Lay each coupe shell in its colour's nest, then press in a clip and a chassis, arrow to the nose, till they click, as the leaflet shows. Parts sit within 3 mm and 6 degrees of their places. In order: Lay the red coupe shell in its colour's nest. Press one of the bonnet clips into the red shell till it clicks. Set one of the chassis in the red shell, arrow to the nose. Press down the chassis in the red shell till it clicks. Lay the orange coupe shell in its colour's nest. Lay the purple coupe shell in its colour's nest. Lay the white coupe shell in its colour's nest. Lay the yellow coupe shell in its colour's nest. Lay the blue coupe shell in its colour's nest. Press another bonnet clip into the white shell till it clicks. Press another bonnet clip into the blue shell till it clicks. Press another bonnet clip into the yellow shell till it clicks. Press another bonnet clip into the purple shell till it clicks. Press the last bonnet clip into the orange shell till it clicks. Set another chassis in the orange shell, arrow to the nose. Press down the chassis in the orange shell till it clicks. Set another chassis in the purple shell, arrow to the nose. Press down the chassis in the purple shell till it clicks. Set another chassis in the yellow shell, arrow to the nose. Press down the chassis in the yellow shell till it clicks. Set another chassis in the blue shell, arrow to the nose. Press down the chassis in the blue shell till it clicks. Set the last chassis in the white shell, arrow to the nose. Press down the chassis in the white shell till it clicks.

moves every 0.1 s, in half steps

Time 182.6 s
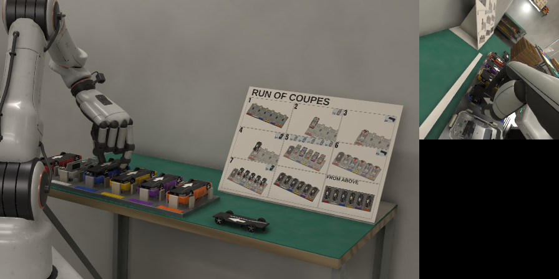C513 R442619681501600500586499448026t521534676i522598678m509564589r486561580l469560572e412522595

hold
hold
hold
Rt501508499i501492499
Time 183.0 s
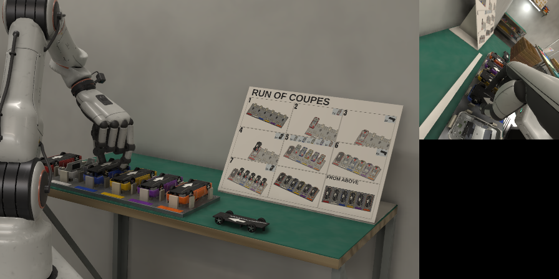C513 R442619680501600500586499448026t521534676i522598678m509564589r486561580l469560572e412522595

Rt499500500i500499500
Rt500499500i500501500
Rt500499500i500502500
Rt500498500i500502500
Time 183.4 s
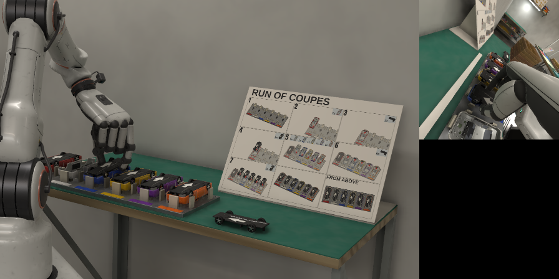C513 R442619680501600500586499448029t521532677i522601678m509564589r486561580l469560572e412522595

Rt500498500i500502500
Rt500497500
Rt500499500m500499504r500499502l500499502
Rm500498509r500498506l501497507
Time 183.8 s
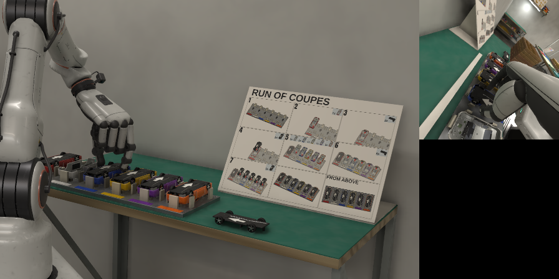C513 R442619680501600500586499448032t521529677i522603678m509563592r486560581l469559574e412522595

Rm500497511r500498505l501498505
R498492498m499499510r500498508l502497505
R496478498500500502500m499500507r500498507l501498504
R484470501503500508500m500500503r500499507l501498504
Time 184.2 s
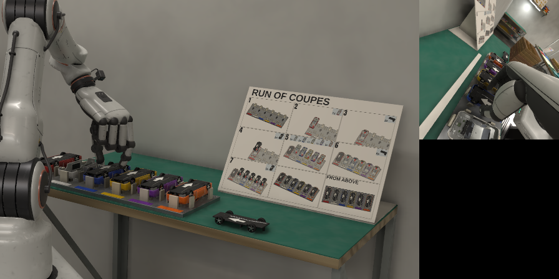C513 R441616681499600500586500448031t521530677i522603678m509561604r486557591l470555581e412522594

R464476502509500517500m500501502r500500503
R456490501511500517500r500500502l500500502
R464500502509500513500
R480504501505500508500l500501502
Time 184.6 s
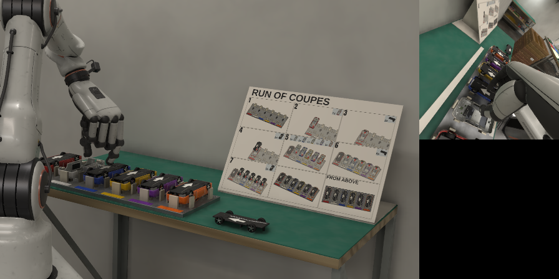C513 R432615682489599507585513449032t521530677i522603678m509562605r486557594l470555583e412520590

hold
hold
R500498498
hold
R500502498
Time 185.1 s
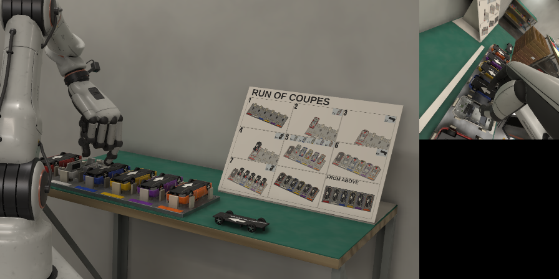C513 R432615682488599507585514449032t521530677i522603678m509562605r486557594l470555585e412520590

R502508498
R502512498
R500514498
R500518498
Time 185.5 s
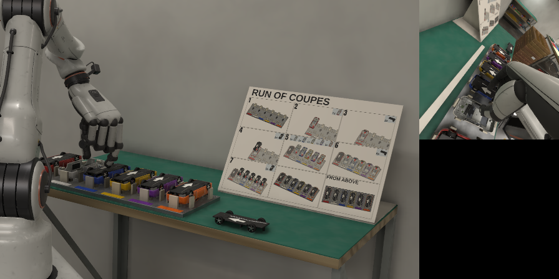C513 R432616682489599507585513449031t521530677i522602678m509562605r486557594l470555585e412520590

R498524498i499501500
R498524498
R496524498i500503501
R496512498i500504501
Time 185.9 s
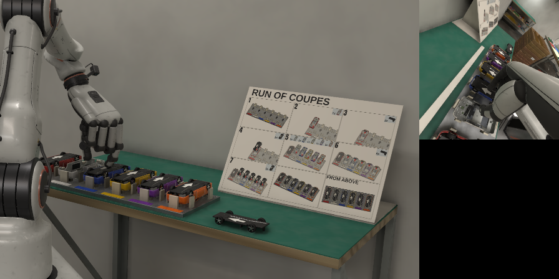C513 R433617682491599507585511449030t521530677i521601677m509562605r486557594l470555585e412520591

R496492498
R498484498i499504501
R500486498
R500492498i500499500
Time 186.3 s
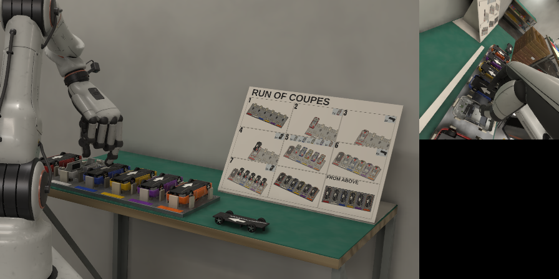C513 R432615682489599507585513449033t521530677i521605678m509562605r486557594l470555585e412520590

hold
hold
R521494483500498500500t500498500i500502500
R544490465500496500500
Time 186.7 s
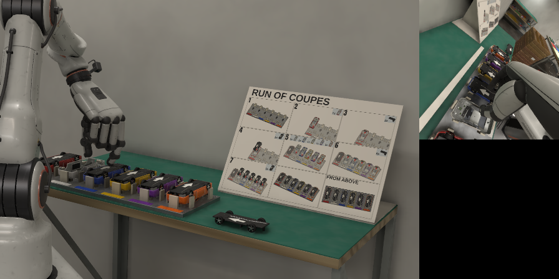C513 R435614680488599507585513450033t521529677i521605678m509562605r486557594l470555585e412519589

R570492444502484498500
R589496429502470496500
R597496422502460494500
R599496420502452492500
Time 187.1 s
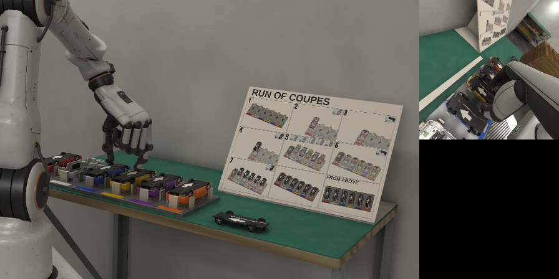C513 R454614665488599506595513472035t521528677i521606678m509562605r486557594l470555585e415514571

R599498418503448490500
R599498420503444488500
R597498422503442488500
R591498426503444490500
